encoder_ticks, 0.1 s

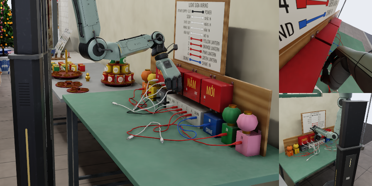R joints -35 4 96 -29 -95 106, 510 187 129, 15 25 -96, 36 -92 -18, 0, tips 23 44 129, 25 65 132, 9 55 75, -14 52 67. Torso joints 834. Base. Camera 313 -1598 546, 1 97 -23, 100 -1 2
1645,2092,3139,1717,972,3252,0,23,44,129,25,65,132,9,55,75,-14,52,67,834,0,0,2048

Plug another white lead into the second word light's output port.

1644,2089,3142,1717,970,3252,0,23,50,126,25,59,129,9,55,75,-14,52,67,834,0,0,2048
